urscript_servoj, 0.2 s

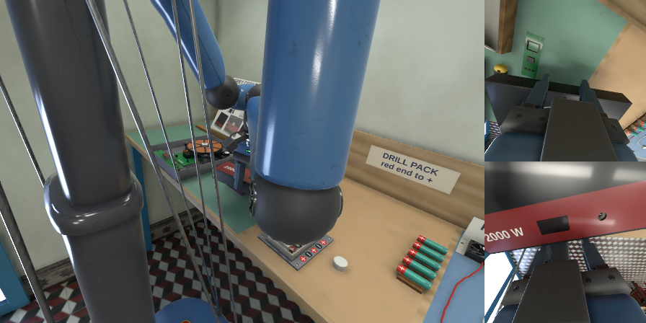R joints -54 -16 121 3 -109 39, 210 -19 975, -8 -2 -100, 27 -96 0, 60. L joints -17 22 78 -2 -96 32, 562 79 980, 7 2 -100, 27 -96 0, 60. Torso joints 845. Base. Camera -147 -397 1295, 59 69 -43, 78 -62 7
servoj([-0.9427, -0.2868, 2.1205, 0.0493, -1.8965, 0.6830]) # right
rq_move(91) # right
servoj([-0.2951, 0.3783, 1.3632, -0.0415, -1.6825, 0.5633]) # left
rq_move(92) # left
set_torso([0.845])
set_base([0.000, 0.000, 0.0000])

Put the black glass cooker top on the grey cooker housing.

servoj([-0.9383, -0.2808, 2.1297, 0.0331, -1.8816, 0.6784]) # right
rq_move(92) # right
servoj([-0.3004, 0.3678, 1.3737, -0.0275, -1.7113, 0.5631]) # left
set_base([-0.003, 0.008, -0.0038])
